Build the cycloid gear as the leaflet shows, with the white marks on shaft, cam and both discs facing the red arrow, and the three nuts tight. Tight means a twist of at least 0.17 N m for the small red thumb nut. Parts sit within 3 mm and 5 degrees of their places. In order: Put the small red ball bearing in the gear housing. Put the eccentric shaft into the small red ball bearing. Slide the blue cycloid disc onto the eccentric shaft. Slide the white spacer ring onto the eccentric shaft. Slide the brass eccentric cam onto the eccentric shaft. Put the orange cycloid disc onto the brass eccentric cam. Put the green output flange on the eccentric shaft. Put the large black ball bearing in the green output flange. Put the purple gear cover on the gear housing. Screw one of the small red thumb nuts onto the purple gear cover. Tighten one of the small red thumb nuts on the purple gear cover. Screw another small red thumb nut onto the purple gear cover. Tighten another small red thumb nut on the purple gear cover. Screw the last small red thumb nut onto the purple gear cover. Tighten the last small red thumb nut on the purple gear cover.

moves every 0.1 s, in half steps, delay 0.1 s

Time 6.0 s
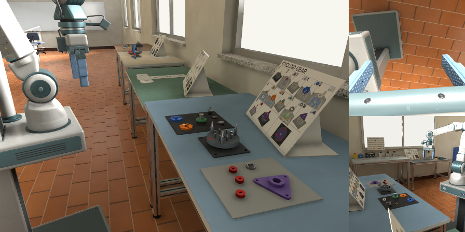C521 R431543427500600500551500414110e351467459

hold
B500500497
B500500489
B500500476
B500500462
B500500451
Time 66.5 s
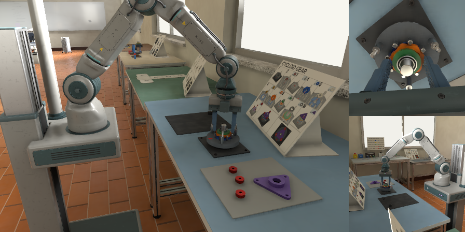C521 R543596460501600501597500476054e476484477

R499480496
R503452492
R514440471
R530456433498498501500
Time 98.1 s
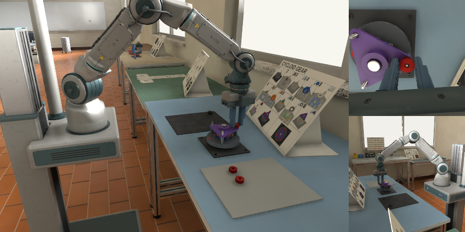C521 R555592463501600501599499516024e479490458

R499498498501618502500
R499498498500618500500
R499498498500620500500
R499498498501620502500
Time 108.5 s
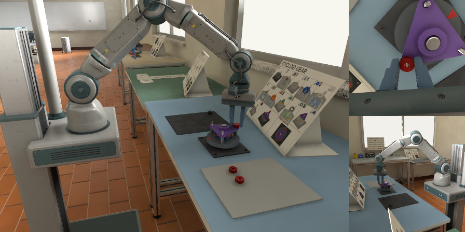C521 R555593463501600501412500547024e482491487

R500498500500618500500
R499498498500618500500
R500500500500618500500
R500500500500618500500
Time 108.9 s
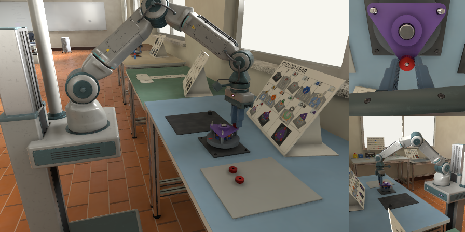C521 R555592463500600501484499599024e484495496

R500500500500600500500
R500500500500558500500
hold
R500500500500504500500
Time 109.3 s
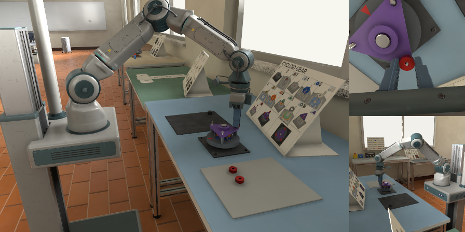C521 R555592463501600500537499593024e484497500

hold
R500500500500502500510
R500500500500502500508
hold
R500500500500500500500
hold
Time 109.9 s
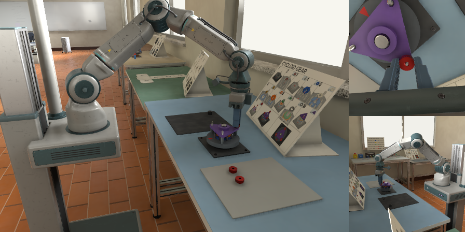C521 R555592463501600500539499592031e484497500

hold
R499498498
R499478496e495504515
R498450490e489498517
R493450460500480500500
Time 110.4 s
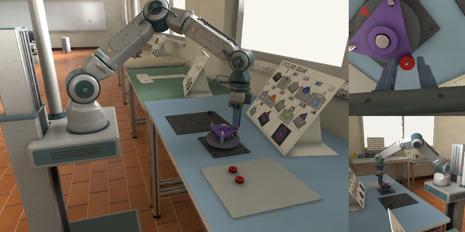C521 R555591463501600500539499592032e484497501

R488472419500454500500
R482498389498426501500
R483512384498408501500
R482516387498398501500e510490404
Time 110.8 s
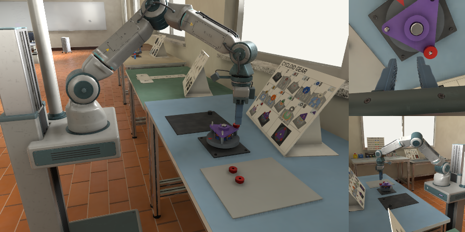C521 R553585446501600500503500600032e484494489

R483518384501394502500
R483516384501394502500
R482518387500394500500
R482518387500394500500
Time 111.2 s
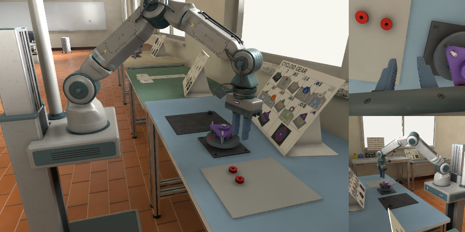C521 R549588424500600500436500577032e486494470

R482520387500396500500
R486526409500424500500
R491534437500462500500
R495528470500488500500
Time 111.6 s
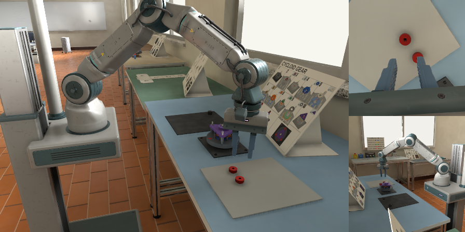C521 R546593403500600500404500527032e486498455

hold
hold
hold
hold
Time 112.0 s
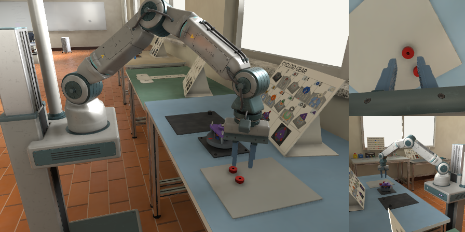C521 R545596401500600500403500524032e487499453

R500520500500500500505
R499538503
R497554503
R497552503
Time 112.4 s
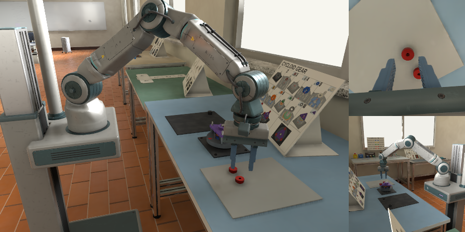C521 R545601401500600500403500524037e489501453

R498544501
R500532500
R500516500
hold
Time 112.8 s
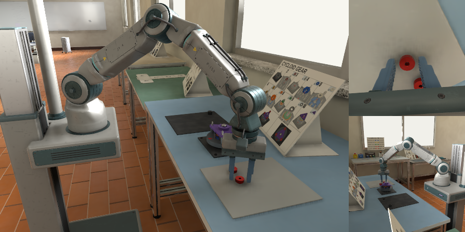C521 R545609401500600500403500524037e490504452

hold
R500500500
hold
R500500500498500501463
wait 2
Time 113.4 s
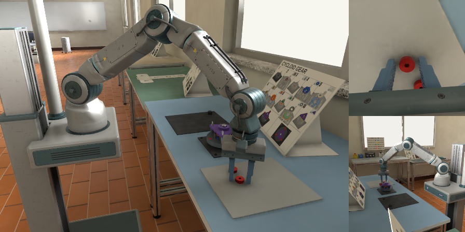C521 R545609401500600500403500524024e491504452

hold
R500484500
R500454500
R498430511499494498500
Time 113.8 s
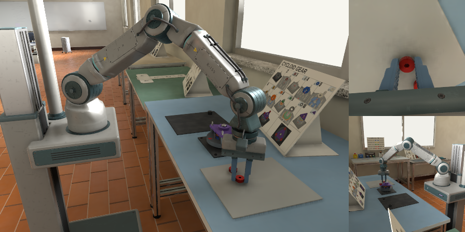C521 R545605401500600500403500524024e490503453

R493424533502482499500
R491440549502456499500
R492464550501424502500
R494484545500400500500
